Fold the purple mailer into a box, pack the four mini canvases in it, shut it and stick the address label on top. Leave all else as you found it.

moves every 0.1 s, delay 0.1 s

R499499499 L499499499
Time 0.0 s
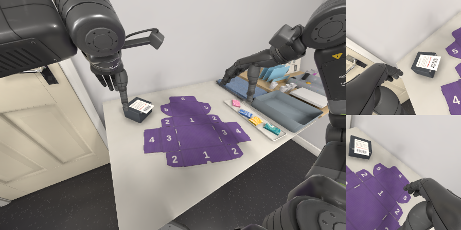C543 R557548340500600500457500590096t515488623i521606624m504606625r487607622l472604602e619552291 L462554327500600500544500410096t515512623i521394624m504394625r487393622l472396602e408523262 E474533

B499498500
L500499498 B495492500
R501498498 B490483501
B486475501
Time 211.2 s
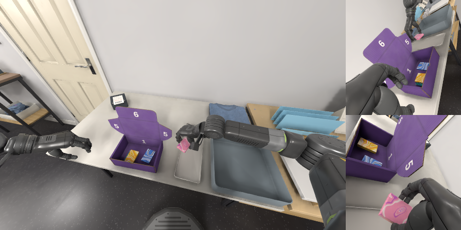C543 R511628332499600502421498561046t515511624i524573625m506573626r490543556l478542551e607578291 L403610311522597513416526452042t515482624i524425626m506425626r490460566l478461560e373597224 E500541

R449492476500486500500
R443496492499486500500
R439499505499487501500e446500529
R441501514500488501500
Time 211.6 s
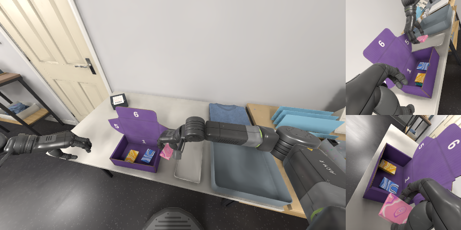C543 R488626324499600501410498544046t515511624i524573625m506573626r490543556l478542551e592580301 L403610310522597513416526452042t515482624i524425626m506425626r490460566l478461560e373597224 E500541

R443505517500489501500
R448511516500490501500
R466524511500493501500
R486537505
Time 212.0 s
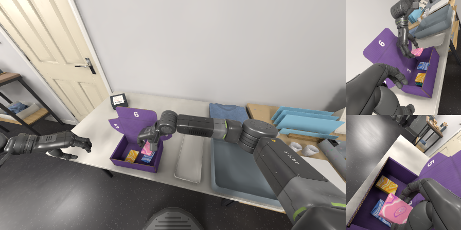C543 R465629330498600500404498529046t515512624i524573625m506573626r490543556l478542551e569580309 L404611310522597513416526452042t515482624i524425626m506425626r490460566l478461560e373597224 E500541

R499544502
R501542500e495519493
R501531500501500500500
R501519500
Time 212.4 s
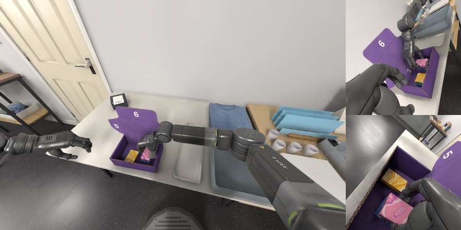C543 R463647331498600500404498528046t515512624i524573625m506573626r490543556l478542551e563588307 L404610310522597513416526452042t515482624i524425626m506425626r490460566l478461560e373597224 E500541

R501508500
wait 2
Rt500511499i500495499m500495499
Rt500504500i500498500m500498500
Rt500499500i500501500m500501500
Rt500499500i500501500m500501500
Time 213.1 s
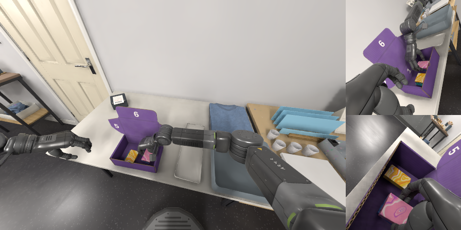C543 R463650331498600501404498528048t515510624i524573626m507574626r490543556l478542551e563590306 L404610310522597513416526452042t515482624i524425626m506425626r490460566l478461560e373597224 E500541

Rt500498500i500502500m500502500
Rt500498500i500503500m500502500
Rt500495500i500507500m500507500r500499501l500499501
Rt500496500i500510500m500510500r500500503l500500503
Rt500499500r500499504l500499504
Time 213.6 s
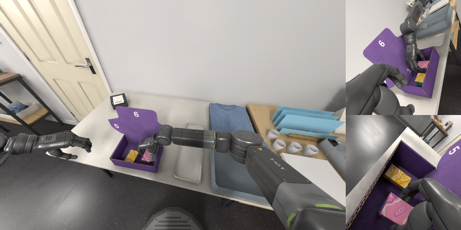C543 R463650331498600501404498528054t515508624i524577626m507577626r490543556l478542551e563590306 L404610310522597513416526452042t515482624i524425626m506425626r490460566l478461560e373597224 E500541

Rt500503500r500497504l501498506
Rr500498506
Rr500500504l500499502
R501497500r500500504l500500502
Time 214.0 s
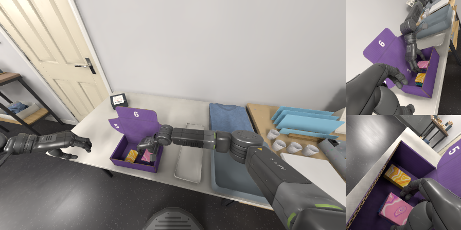C543 R463650331498600501404498528062t515508624i524585626m507585626r490540562l478540557e563590306 L404610310522597513416526452042t515482624i524425626m506425626r490460566l478461560e373597224 E500541

R501487500
R501474499
R501460499r500500501
R503452499l501499501
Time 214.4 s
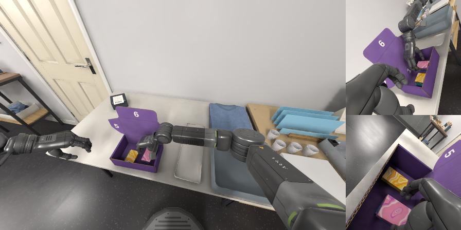C543 R463645331498600501404498528061t515509624i524585626m507585626r490540565l478540559e564588307 L404610310522597513416526452042t515482624i524425626m506425626r490460566l478461560e373597224 E500541

R510449496500501502500
R519452491501501503500e525478503
R530460486501502505500e536483497
R537466482502502506500
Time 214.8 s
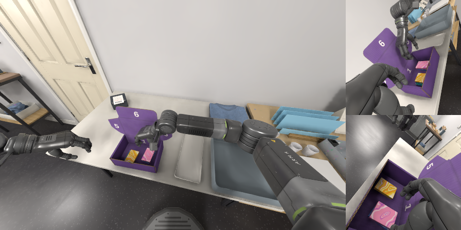C543 R467625329496600502404495529062t515509624i524585626m507585626r490540566l479539560e571579309 L404610310523597513416526452042t515482624i524425626m506425626r490460566l478461560e373597224 E500541

R541469480502502506500
R541470480502502507500
R541469480501503507500
R538472482501503506500
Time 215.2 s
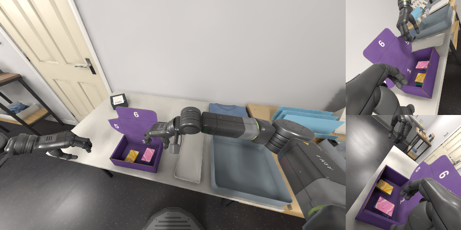C543 R483611321486599506406485531062t515509624i524585626m507585626r490540566l479539560e590575303 L404611310522597513416526452042t515482624i524425626m506425626r490460566l478461560e373597224 E500541

R524482489
R509494496500500501500
hold
hold
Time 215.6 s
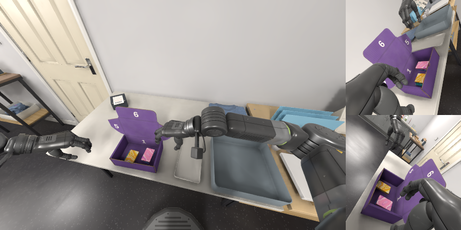C543 R493603316481598508408479534062t515509624i524585626m507585626r490540566l479539560e602573297 L403610311522597513416526452042t515482624i524425626m506425626r490460566l478461560e373597224 E500541

hold
hold
hold
R502499500
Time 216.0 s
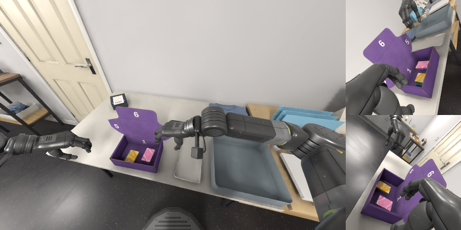C543 R493603316481598507408479533062t515509624i524585626m507585626r490540566l479539560e602573297 L403611310523597513416526452042t515482624i524425626m506425626r490460566l478461560e373597224 E500541

hold
hold
hold
B499503499
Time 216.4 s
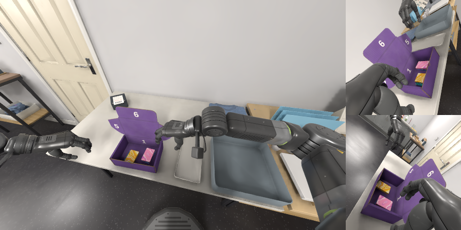C543 R493603316481598507408479533062t515509624i524585626m507585626r490540566l479539560e602573297 L403611311522597513416526452042t515482624i524425626m506425626r490460566l478461560e373597224 E500541

B498510496
B496521492
B494531488
B492541484
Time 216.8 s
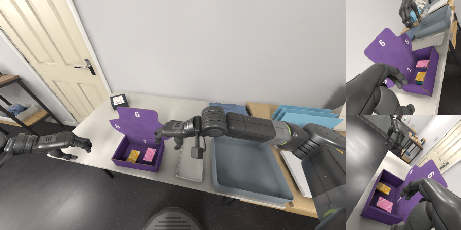C543 R492603316480598507408479533062t515509624i524585626m507585626r490540566l479539560e601573297 L403610310522597513416525451042t515482624i524425626m506425626r490460566l478461560e373597223 E500541

B490548482
B490553480
B489557478
R501500501 B489558477
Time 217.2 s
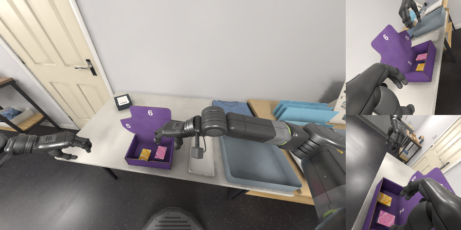C543 R493603317481598507408479533062t515509624i524585626m507585626r490540566l479539560e604573299 L403610311522597513416526452042t515482624i524425626m506425626r490460566l478461560e376597224 E500541

B489556478
B490553480
B491548481
B493542484
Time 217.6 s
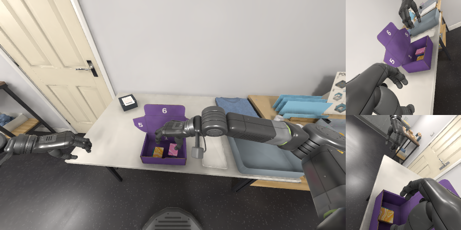C543 R493603317481598507408480533062t515509624i524585626m507585626r490540566l479539560e605573298 L404611311523597513416526452042t515482624i524425626m506425626r490460566l478461560e376597224 E500541

B494532488
B495522492
B498511495
hold
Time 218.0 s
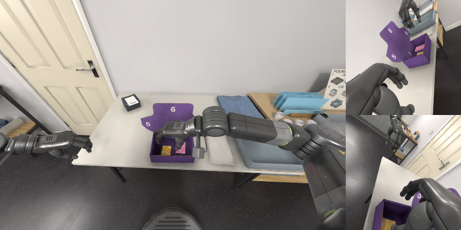C543 R494603317481598507408480534062t515509624i524585626m507585626r490540566l479539560e605573297 L405611311523597513416526452042t515482624i524425626m506425626r490460566l478461560e375597224 E500541

hold
hold
hold
hold
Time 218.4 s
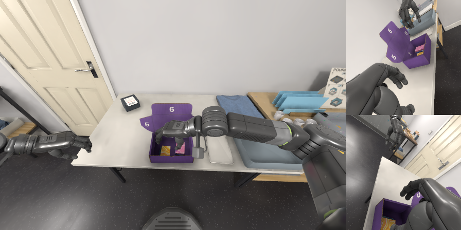C543 R493603317480598507408479533062t515509624i524585626m507585626r490540566l479539560e602573296 L403610310522597513416526452042t515482624i524425626m506425626r490460566l478461560e372597224 E500541

hold
hold
hold
R520500512502492502500t500496500i500503500m500503500 L513496515502510499500t500503500i500497500m500497500
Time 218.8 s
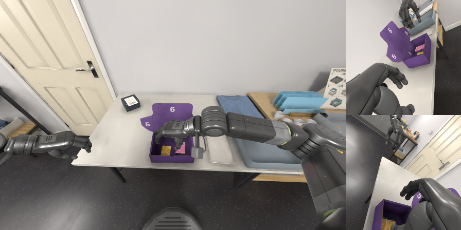C543 R493603317481598507408479533062t515509624i524585626m507585626r490540566l479539560e602573297 L403611311523597513416526452042t515482624i524425626m506425626r490460566l478461560e373597224 E500541

R538499524504484504500t500491500i500509500m500509500 L524494530504520497500t500509500i500491500m500491500
R546498531504482505500t500489500i499510500m500510500 L527493535505522497500t500514500i500486500m500486500
R543499529504482505500e517513479 L526494533505521497500t500517500i500483500m500483500
R542500528504482505500e508520485 L526494533506522496500t500513500i500487500
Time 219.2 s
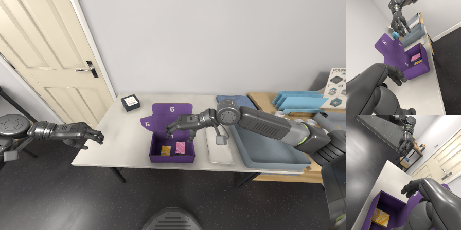C543 R507603326474596507404473513080t515499625i524594626m507594626r490540566l479539560e611571289 L412609322529595511408531476063t515492624i524414626m506414626r490460566l478461560e370592238 E500541

R545500529505480505500i500501500 L528493536506524496500
R550499531505478506500 L531492539506525496500
R551498532505478506500 L533490540507526496500
R551499532506478506500 L534491540507526496500e539486567
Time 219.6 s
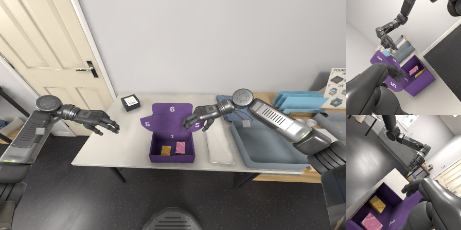C543 R527603339464593505408466483084t515497624i523596626m507596626r490540566l479539560e613578284 L425606337538592507408537512083t515502624i524404626m506405626r490460566l478461560e379595265 E500541

R550499533506478505500 L533491540506526497500e538471564
R543500531506479504500 L533492537506524497500e538462557
R528503528505480504500e465485533 L537495531506521497500e540463548
R508505521504484503500 L540500522505515498500e538474536
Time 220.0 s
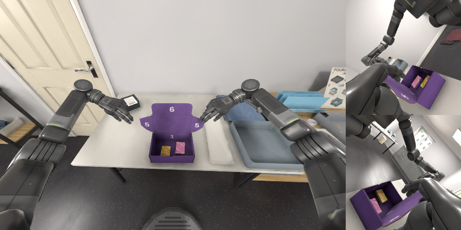C543 R545603352455589500421460453084t515497624i523596626m507596626r490540566l479539560e605577292 L439603353544590498422540549083t515502624i524404626m506405626r490460566l478461560e396585292 E500541

R484508510 L540506510502507499500
R467509502 L540509501501502500500
R463509498 L537510497
R469507498 L531508498
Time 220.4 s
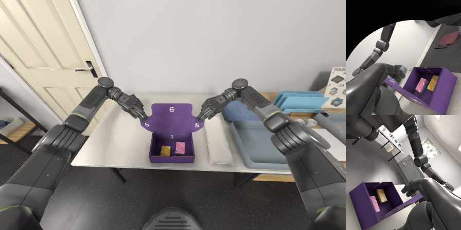C543 R538607356453588497427460444084t515497624i523596626m507596626r490540566l479539560e593575300 L457606357545589496428539558083t515502624i524404626m506405626r490460566l478461560e408580301 E500541

R484504499 L517505499
hold
hold
hold
hold
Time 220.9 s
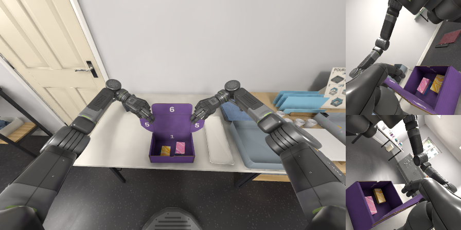C543 R532608356454589497427461444084t515497624i523596626m507596626r490540566l479539560e590577301 L463608357545589496428539558083t515502624i524404626m506405626r490460566l478461560e412583302 E500541

hold
R499499499 L499498498
R498499498
L500498498
hold
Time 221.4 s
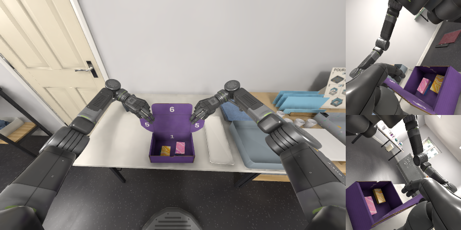C543 R532609356454589498427461444084t515497624i523596626m507596626r490540566l479539560e590578301 L463608357545589497428539557083t515502624i524404626m506405626r490460566l478461560e411583302 E500541

hold
R499498499500504500500t500501500 L501499499500495500500t500499500
R498498500500509500500t500506500i500494500m500494500 L503499499500490500500t500493500i500505500m500506500
R497499500500512500500t500512500i500489500m500489500 L504499498500488499500t500488500i500511500m500511500
R497499498500513500500t500511500i500489500m500489500e518503488 L503498498500487500500t500488500m500511500
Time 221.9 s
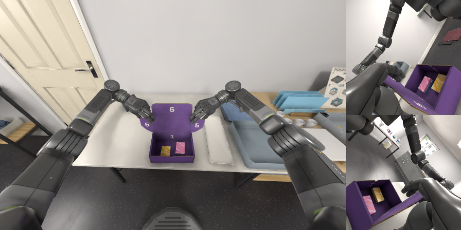C543 R531608357454589500424461449081t515499625i523595626m507595626r490540566l479539560e593578299 L464608357545589500424539552080t515501624i524405626m506406626r490460566l478461560e409585300 E500541

R497499497500517500500t500511500i500490500m500490500 L503499497501484500500t500490500i500510500m500506500e479510482
R497499495500521500500t500503500i500499500m500498499r500500499l500500499 L503499495501480500500t500496500i500504500m500505500
R497499492501523500500t500499500i500499500m500498500r499500500l500501500 L503499492500477500500t500497500i500504500
R496499490501525500500t500498500m500499500r499500500l500501500 L504499490500475500500t500497500i500501500m500503499
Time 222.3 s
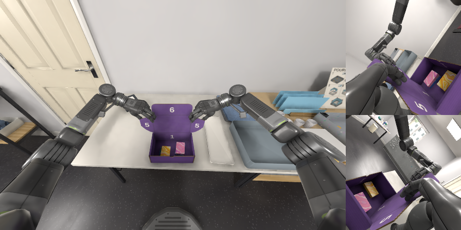C543 R530609356456589511413461470056t515511625i523582626m507582626r490540566l479539560e603580292 L465608357544589511414538533056t515488624i524418626m506416626r490460566l478461560e400590292 E500541

R495499490501525500500t500504500i500497500m500496500r500500499 L505499490501474499500t501486498i499506499m500508498r500499498l501500498
R494499491501525500500t501511500i500494500m500494499r501500497l500500498 L506499491502474499500t502476496i499511498m499513497r500500497
R493499491502526500500t501514499i500493500m499494499 L507499491502474500500l501499497
R492499491503526500500t501514498i500493499m499495498r500500497l501500497e518483485 L508499491502474500500t503490499i500505500m499505500r500500497
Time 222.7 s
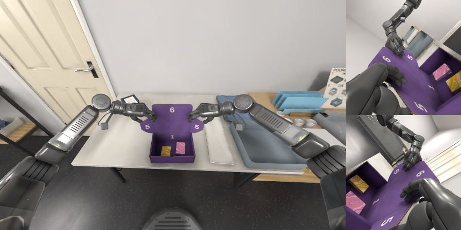C543 R529609354464589527407462503053t514512625i523581626m507579625r490540565l478540559e614580282 L466608354537589527408538499042t513480623i523424625m507423624r490460564l479461558e389594280 E500541

R491499492503523500500t501508499i500497500m500499500r500500497 L509499492503477500500t502500501i500498501m500498501r500500497l501500498
R490498493503519501500t501503500i500501500l501501498 L510499493503481500500t502499501i500501501m500503501r500500497l500500498
R488498494502517500500t502502500i500499500m500497501r500500497l500500498e497511499 L511499494502482500500t502499500m500502500r500500497l500500498
R485499495503519499500t502502500m500497500r500501498l500500498e489527502 L514500495503481501500t502499500i500501500m500502500l500500498
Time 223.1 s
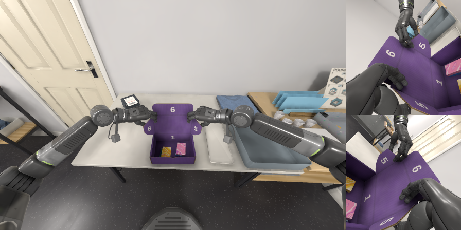C543 R526609351476588541413462531042t513519624i523575625m506576625r490540561l479540556e620575277 L469608352525588541413538470033t513475624i523427625m506428624r490460561l479460555e384594273 E500541

R483499497504521498500t502495500i500505500m500505500r500499504l500500502e481535507 L517500495503480502500t502500500m500499501r500499499l500499499
R481498498505518499500t502494500i500506500r500500504l500499503 L520499496504482501500t502501500i501498500r500499500
R486498500504511500500t503494500 L515499499504490500500m500498501r500499502l500500502
Rm500506501r500500502l500500502 Lr500500503
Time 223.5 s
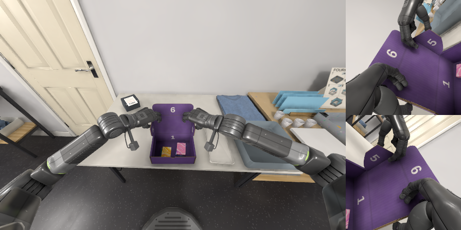C543 R519608350489586550423461551049t513513624i523579625m506576625r491540563l479540557e613587279 L475608350511586550423539450034t513478624i523428625m506430625r490459559l478459554e390602274 E500541

Rt504499500r500500502l500500502 L501500500500499501500t503500500r500500503l501501503
Rt504501501m500505501 Lr500500502
Lr500500502
R499499499t504503500 L500499499i500499500l500500501
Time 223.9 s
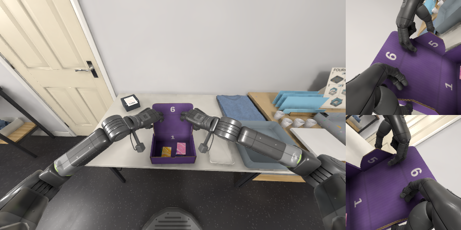C543 R518608350491585552425460553056t514510624i523580625m507580625r491540565l478539559e611589280 L477608350509585552424540448036t513479624i524427625m506429625r490459563l479460557e392604274 E500541

R493499499502502500500m499503500 L506500499502498500500l500500501
R486499500504504500500t504504500 L513500499504495499500r500500501
R498500501500500500500 L501501500501500498500
R519500501495492501500t503504500 L480501501495509498500t502501500i500499500m500497500r500500502l500500502
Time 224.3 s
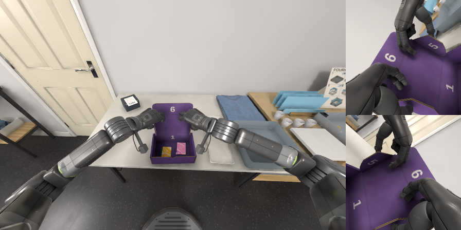C543 R515608350492584554427458554055t515511624i523580625m506581625r490540566l478539559e609592281 L479608350508584554426541447038t513481624i524426625m506429625r490460564l479460558e395607274 E500541

R526500502494485501500m500500501 L473499503494515499500t502507500i500493500m500491500
R520499502496481501500t500502500m500498500 L480498503496519499500t501508500
R514499503497481501500t499502500m501497500 L486499503497519500500t501507500
R512498504498482501500e508479499 L488499503498518500500t500502500
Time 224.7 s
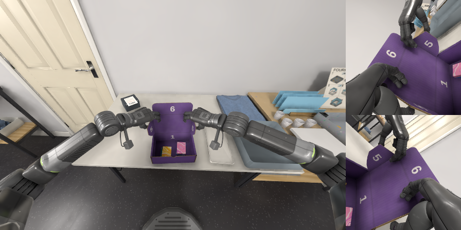C543 R523609350482587546418461541053t518514624i523581625m506583626r490540566l478539559e618580277 L472608351519587546417539460049t515486624i524421625m506422625r490460566l478460560e384596273 E500541

R512491501497485502500t498501500e505490497 L489493498498513499500m500499500
R513473493495492506500t498499500 L489477485497502498500t500499500
R516462488491499510500 L488471471496491498500
R518469490486502515500 L488484463494482498500
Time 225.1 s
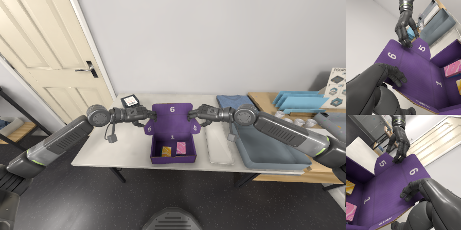C543 R528604350470588537413459526051t516515624i523581625m507580626r490540566l478539559e621574274 L467605349527588539412539472053t515488624i524420625m506419625r490460566l478460560e379588271 E500541

R518481499483502520500 L489501464492477498500
R515487511482502521500 L490508475491475497500
R510486521481502521500 L497515486491474497500
R500487529482502521500 L515526498491475497500
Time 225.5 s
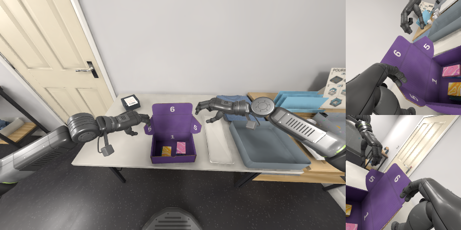C543 R535594350448583520427445540052t515514624i523581625m507580626r490540566l478539559e623575272 L461602336518591537427538443053t515487624i524420625m506419625r490460566l478460560e372585262 E500541

R488491529485502517500 L535535500492478497500
R471498518491501509500e481507523 L552539491493480498500
R459502506e484502520 L557536479494482499500
R454504499e484502518 L554530468495483498500
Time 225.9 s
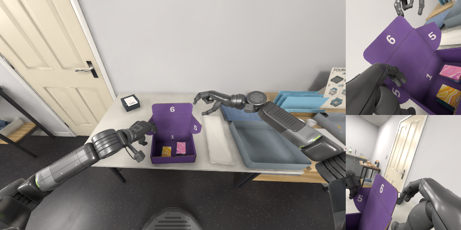C543 R529590359430571504441440554052t515514624i523581625m507580626r490540566l478539559e615580279 L474616332510595531452532418053t515487624i524420625m506419625r490460566l478460560e389605268 E500541

R461503498501501500500e486502515 L546527466495484498500
R478501498e492500508 L539529472496485499500
L530533481497489500500
L516535490498494500500
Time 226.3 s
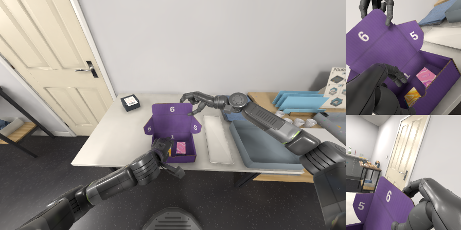C543 R514591360430571504441439554052t515514624i523581625m507580626r490540566l478539559e610581286 L494630320506597525474526407053t515487624i524420625m506419625r490460566l478460560e415624267 E500541

R500500499504500500500 L505532494
R498501498514500500500 L499518494
R498502495523500500500 L499506494
R499502492527500500500
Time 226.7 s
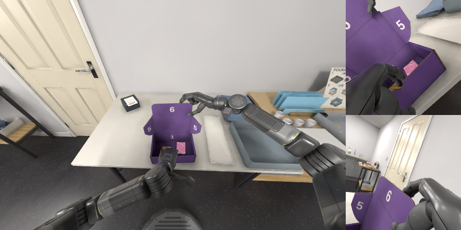C543 R514592360430571511442435548052t515514624i523581625m507580626r490540566l478539559e610583285 L498642317505597524479524405053t515487624i524420625m506419625r490460566l478460560e418628261 E500541

R500502491528500500500
R499503490527500500500e496530482
R499504490527500500500e493531481 L499499500
R498505490527500499500t497499500i501498500
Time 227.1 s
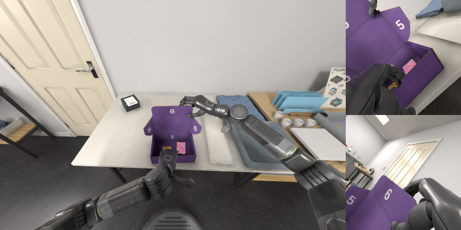C543 R514592357430561538442421519052t517514624i523582625m507580626r490540566l478539559e609595277 L498642316505597524479524405053t515487624i524420625m506419625r490460566l478460560e418628261 E500541

R498506491528499499500i501497500
R498508492528499500500t494499500
R499510493528500500500i502496501
R498511494527500499500t493498500 Li500502500
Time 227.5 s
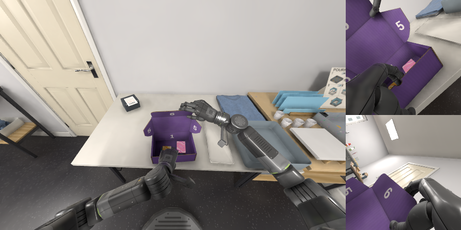C543 R514593354430541558442420487052t519514625i523583625m507580626r490540566l478539559e602610269 L498642316505597524479524405054t515487624i524418625m506419625r490460566l478460560e418628261 E500541

R498512494527500499500t493498499i502494500e473525486
R497513495528500499500e474521489
R497515496528500499500t495498500i501494500 Li499502500
R497516498527500499500t497499500i501495500
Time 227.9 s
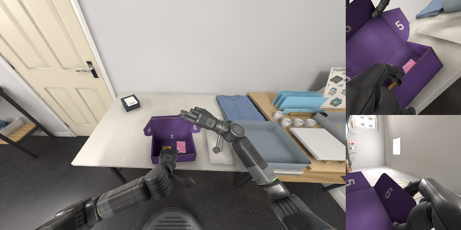C543 R514596351431515570442431457053t513513624i524581625m507580626r490540566l478539559e591622262 L498642316505597524479524405053t515487624i524419625m506419625r490460566l478460560e418628261 E500541

R497516498527500499500t500500501 Li499503500
R498517498527500499500t504501500e468512501
R498514498523500499500e469510503
R497509499513499499500t503501500e481505503
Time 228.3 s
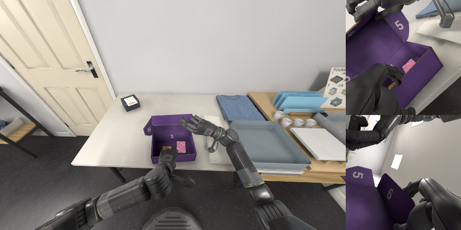C543 R514601350431487571441453434053t512512625i524579626m507580626r490540566l478539559e579628260 L498642316505597524479524405053t515487624i523419625m506419625r490460566l478460560e418628261 E500541

hold
Ri500499500
hold
Ri500500499
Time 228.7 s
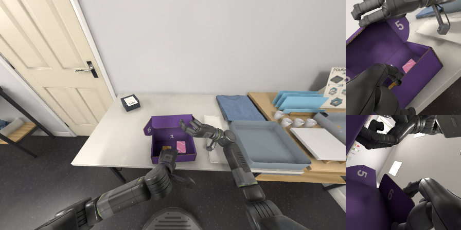C543 R514603349430479569441462429051t515513625i524578625m507580626r490540566l478539559e574629261 L498642316505597524479524405053t515487624i523420625m506419625r490460566l478460560e418628261 E500541

Li501502500
Ri501501500 L499500500i501502501
Ri501501500
hold
Ri501501500
Li500502499
R499499501
R499495501491500500500 L500499502i499502499
R499490502481500500500i501501501 L499496505
